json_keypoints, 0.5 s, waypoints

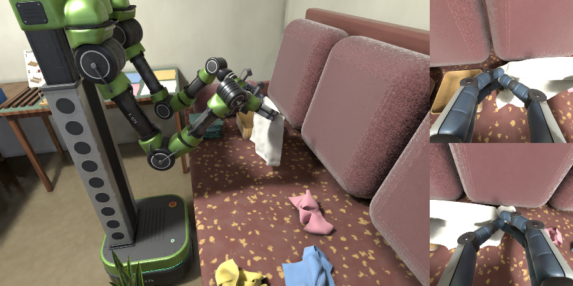R 640 -191 991, 82 1 -57, 11 -98 14, 0, tips 0 -4 144, 12 6 147, -12 5 146. L 637 -22 990, 82 1 -58, -9 -99 -14, 0, tips 0 6 145, 12 -4 147, -12 -6 146. Base. Camera 322 -1043 1454, 9 83 -55, 99 -14 -5
{"right": {"points": [542.0, -192.1, 1059.8, 639.2, -180.7, 989.7, 641.5, -200.4, 992.5], "thumb": [0.0, -3.6, 144.2], "index": [11.5, 6.0, 147.2], "middle": [-11.5, 4.5, 145.9]}, "left": {"points": [539.4, -24.0, 1059.1, 636.4, -32.3, 988.3, 638.1, -12.6, 991.2], "thumb": [0.0, 6.3, 145.0], "index": [11.5, -4.1, 147.0], "middle": [-11.5, -5.7, 146.3]}, "base": [0.0, 0.0, 0.000]}

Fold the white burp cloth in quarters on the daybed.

{"right": {"points": [541.9, -192.7, 1059.9, 639.1, -181.5, 989.7, 641.3, -201.2, 992.6], "thumb": [0.0, 20.1, 128.8], "index": [11.5, -15.3, 135.1], "middle": [-11.5, -14.7, 135.6]}, "left": {"points": [539.3, -23.9, 1059.2, 636.3, -32.0, 988.3, 638.0, -12.3, 991.2], "thumb": [0.0, -18.6, 129.2], "index": [11.5, 17.0, 135.7], "middle": [-11.5, 13.5, 136.0]}, "base": [0.1, 0.0, 0.000]}
